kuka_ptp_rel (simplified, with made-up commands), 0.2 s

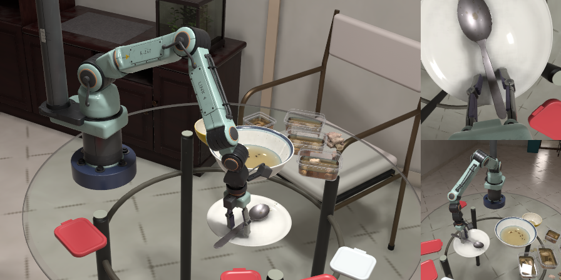R joints 87 58 -28 91 -37 29 -74, -55 -424 778, 14 -3 -99, -15 -99 1, 31. Camera -1059 -863 1641, 77 40 -50, 47 -88 3

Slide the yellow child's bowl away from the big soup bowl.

PTP_REL {A1 -0.26, A2 -3.57, A3 -0.81, A4 0.82, A5 -0.80, A6 2.85, A7 0.31}
